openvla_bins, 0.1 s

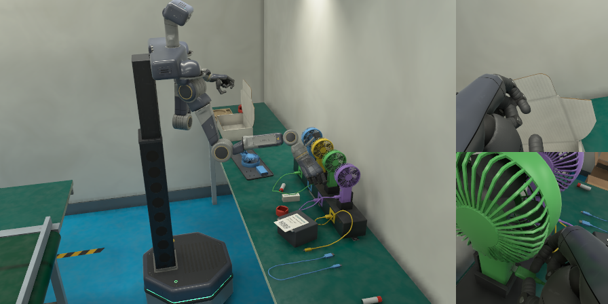R 404 134 1847, 44 76 47, 28 38 -88, 2, tips 20 34 107, 18 58 108, 6 45 62, -10 44 56, -22 42 51. L 6 -348 2471, 49 82 31, -77 57 -29, 17, tips 17 -25 106, 17 -70 108, 6 -44 74, -10 -41 66, -21 -39 60. Base. Camera 1051, -4 -90 -43

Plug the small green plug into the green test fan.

128 128 128 128 128 128 0 128 128 128 128 128 128 128 128 128 128 128 128 128 128 128 128 128 128 128 128 128 45 128 128 128 128 128 128 128 128 128 128 128 128 128 128 128 128 128 128
